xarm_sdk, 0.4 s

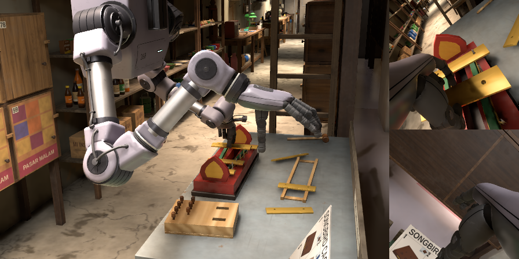R 521 -326 439, 36 1 -93, 92 14 35, 96, tips 15 -12 123, 26 105 124, 5 106 125, -16 106 122, -40 102 103. L 187 542 109, 0 0 -100, 15 -99 0, 20, tips 15 -22 110, 23 -69 110, 5 -45 63, -12 -43 56, -28 -40 51. Base. Camera 618 -1226 728, -30 91 -29, 95 31 -3
right.set_servo_cartesian([521.4, -326.0, 438.8, 159.2, 2.4, 97.6])
right.set_gripper_position(850)
right.move_thumb(15.0, -12.1, 123.1)
right.move_index(25.9, 105.4, 124.4)
right.move_middle(5.0, 106.3, 125.3)
right.move_ring(-16.1, 106.2, 121.7)
right.move_little(-39.7, 102.0, 103.2)
left.set_servo_cartesian([187.0, 541.8, 109.4, -179.8, -0.3, 8.4])
left.set_gripper_position(179)
left.move_thumb(14.6, -21.8, 110.3)
left.move_index(22.9, -69.3, 110.1)
left.move_middle(5.0, -44.6, 62.8)
left.move_ring(-11.7, -42.6, 56.0)
left.move_little(-27.8, -40.4, 50.7)
base.move(0.0, 0.0, 0.0)

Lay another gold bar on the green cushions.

right.set_servo_cartesian([521.7, -325.8, 438.6, 159.2, 2.4, 97.6])
left.set_servo_cartesian([186.0, 542.8, 108.5, -180.2, 0.0, 8.6])
left.set_gripper_position(46)
left.move_thumb(19.6, -50.6, 95.2)
left.move_index(21.0, -43.7, 94.1)
left.move_middle(5.0, -44.6, 63.2)
left.move_little(-27.6, -40.5, 50.6)
base.move(-0.1, 0.1, 0.0)
